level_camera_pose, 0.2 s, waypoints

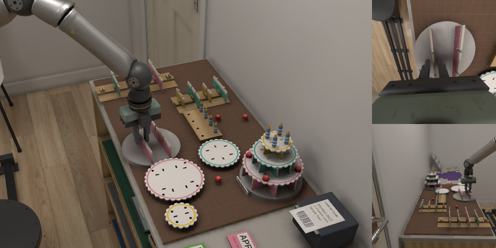R -125 941 1126, -1 100 0, 89 1 45, 20. Base. Camera 1004, 1 62 79, 100 -1 0
R469735531499600500589501545020 B500500500

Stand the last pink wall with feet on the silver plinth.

R469735531499600500590500545020
